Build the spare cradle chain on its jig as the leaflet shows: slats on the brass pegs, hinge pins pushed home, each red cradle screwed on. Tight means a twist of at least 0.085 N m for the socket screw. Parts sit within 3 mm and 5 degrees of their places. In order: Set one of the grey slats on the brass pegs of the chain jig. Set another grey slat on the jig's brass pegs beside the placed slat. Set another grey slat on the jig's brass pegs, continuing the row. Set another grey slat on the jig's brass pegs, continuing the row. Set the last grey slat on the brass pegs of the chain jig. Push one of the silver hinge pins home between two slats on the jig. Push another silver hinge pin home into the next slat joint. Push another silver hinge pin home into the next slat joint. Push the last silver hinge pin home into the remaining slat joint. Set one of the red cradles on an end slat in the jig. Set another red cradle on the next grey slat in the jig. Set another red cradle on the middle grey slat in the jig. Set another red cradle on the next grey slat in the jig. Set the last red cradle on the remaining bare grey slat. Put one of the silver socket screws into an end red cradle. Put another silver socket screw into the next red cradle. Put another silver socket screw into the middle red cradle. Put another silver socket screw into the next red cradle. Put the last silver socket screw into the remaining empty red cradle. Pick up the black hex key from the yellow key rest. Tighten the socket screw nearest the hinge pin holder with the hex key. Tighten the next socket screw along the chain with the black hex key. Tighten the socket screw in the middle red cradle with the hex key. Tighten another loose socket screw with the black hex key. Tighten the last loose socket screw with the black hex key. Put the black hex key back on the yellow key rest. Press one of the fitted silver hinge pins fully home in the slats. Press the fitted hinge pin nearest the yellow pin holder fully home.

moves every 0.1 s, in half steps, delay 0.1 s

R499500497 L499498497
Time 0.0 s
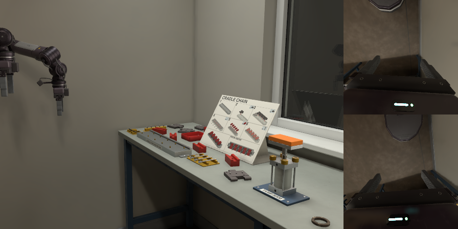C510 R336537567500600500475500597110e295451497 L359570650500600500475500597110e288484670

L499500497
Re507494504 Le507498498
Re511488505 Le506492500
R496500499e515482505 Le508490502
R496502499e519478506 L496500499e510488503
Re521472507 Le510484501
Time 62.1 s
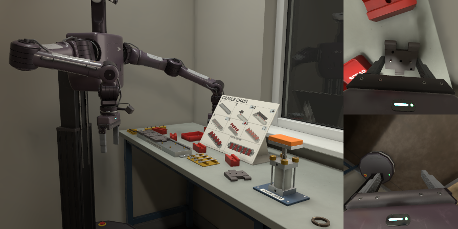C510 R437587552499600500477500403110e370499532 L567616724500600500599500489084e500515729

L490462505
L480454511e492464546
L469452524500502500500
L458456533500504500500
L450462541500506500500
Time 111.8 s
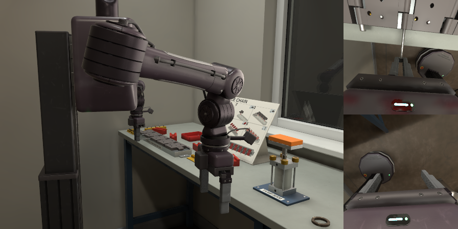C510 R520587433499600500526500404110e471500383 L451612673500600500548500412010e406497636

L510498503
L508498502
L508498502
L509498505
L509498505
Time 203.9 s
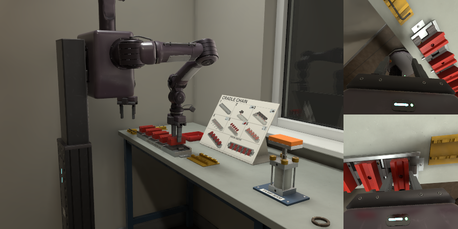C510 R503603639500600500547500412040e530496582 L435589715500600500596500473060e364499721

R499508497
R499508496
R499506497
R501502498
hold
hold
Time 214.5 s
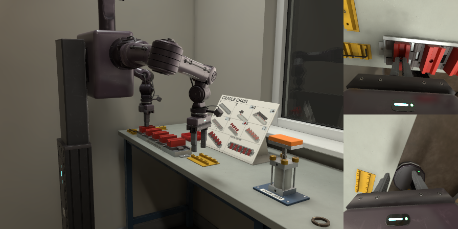C510 R523589553500600500441500419059e490501491 L462601717500600501547501412008e397501733

hold
hold
hold
hold
L498500499500500500518
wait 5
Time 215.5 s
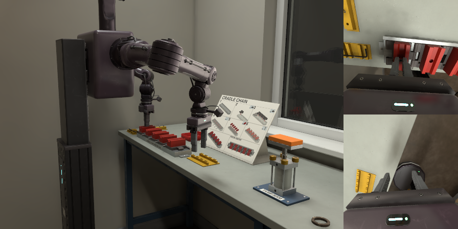C510 R523589553500600500441500419059e490501491 L462601717500600501547501412016e397501733

hold
L499494502
L500486506
L500480525
L503482551
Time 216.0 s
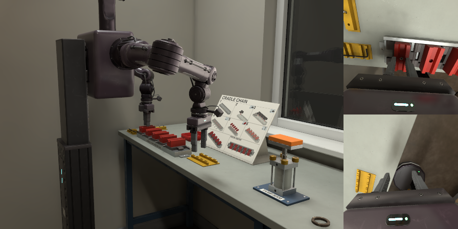C510 R523589553500600500441500419059e490501491 L462599717500600501547501412026e397500733

L505488573
L505494583
L507498592
L509498597
L508502597
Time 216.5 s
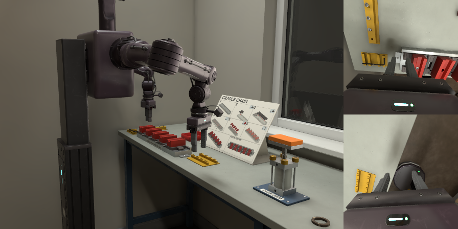C510 R523589553500600500441500419059e490501491 L464597735500600500547500412026e396499733

L506508594500500500500
L505518583
L505530573e548506500
L503536551
L502532526
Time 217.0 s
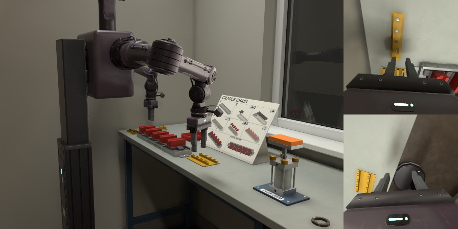C510 R523589553500600500441500419059e490501491 L466601762499600499547500412026e406501733

L498522506
L496508499
hold
hold
hold
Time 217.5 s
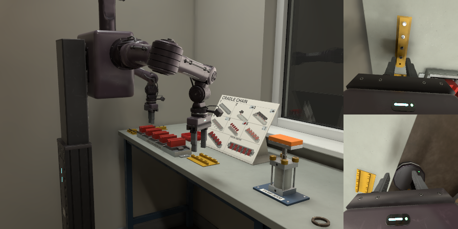C510 R523589553500600500441500419059e490501491 L466606765500600500547500412026e409502733

L501504498
L501512498498502499500
L499516497
L496518499
L498518499
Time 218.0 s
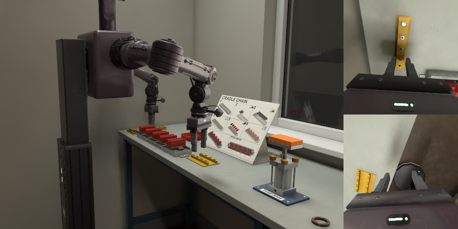C510 R523589553500600500441500419059e490501491 L467609765500600499546499411026e410504733

L498514499
hold
L499500497
hold
hold
L498498499503500499474
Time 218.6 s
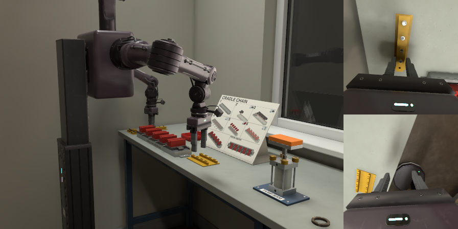C510 R523589553500600500441500419059e490501491 L467612765500600499546499411026e411505733

hold
L498498499500500500500
hold
hold
hold
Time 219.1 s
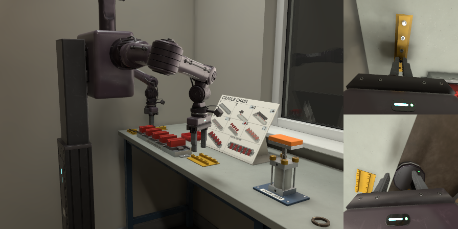C510 R523589553500600500441500419059e490501491 L467612765500600500546500411008e411505733

L499496497
L499488497
L498476499
L498464499
L499456497
L500450494500504500500
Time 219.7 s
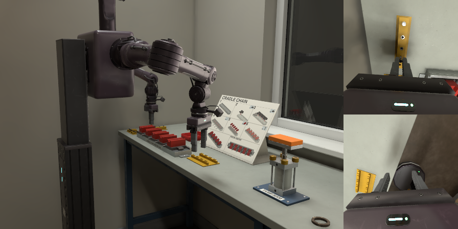C510 R523589553500600500441500419059e490501491 L467606765500600500546500411008e409503733

L499448489500506500500
L500450479500514500500
L500454466500522500500
L502464453500530500500
L503474442500536500500
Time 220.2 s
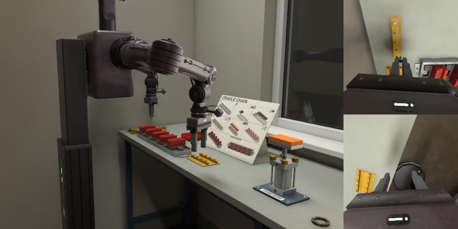C510 R523589553500600500441500419059e490501491 L467593760500600500534500406008e403498733

L506484433500542500500
L506492428500546500500
L504496426498548499500e499492497
L504496426498548499500
L505496424500548500500
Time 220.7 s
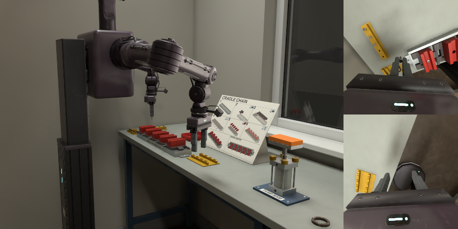C510 R523589553500600500441500419059e490501491 L469590741501600500492500400008e399496733

L505498424500548500500
L506498427500548500500
L506498427500548500500
L504498426498548499500
L505498424498548499500
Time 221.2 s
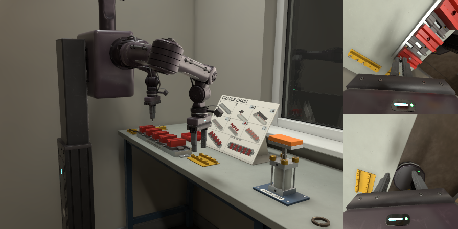C510 R523589553500600500441500419059e490501491 L471590720501600500448501415008e402496733

L506498427500548500500e534494500
L505500430500546500500e538492499
L503504436500542500500e536496499
L503508442500536500500
L502512459500526500500
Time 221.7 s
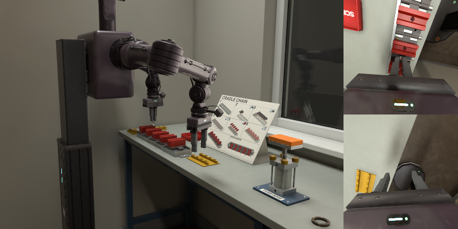C510 R523589553500600500441500419059e490501491 L472591701501600500417501445008e410495733

L501514477498516499500
L497510491
hold
hold
hold
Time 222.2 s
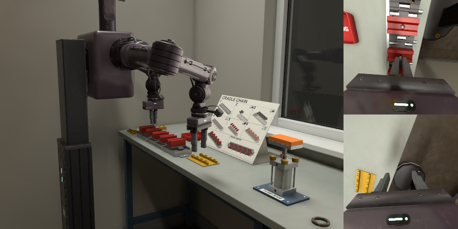C510 R523589553500600500441500419059e490502491 L473593697501600499411500454008e414496733

hold
hold
L499500502
L499500504
hold
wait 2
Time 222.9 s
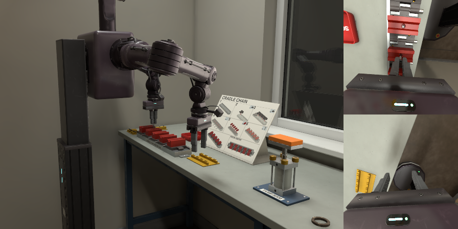C510 R523589553500600500441500419059e490502491 L473593697501600499412500453008e414496733

L498500499
L498504499502500501500
L496506499
L496506501
L497506501
L497508501
L498510499
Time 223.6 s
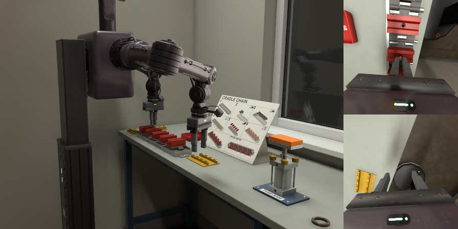C510 R523589553500600500441500419059e490502491 L473595697500600500412500453008e415497733

L498510499
L498510499
L498508499
L498508499
L497510501
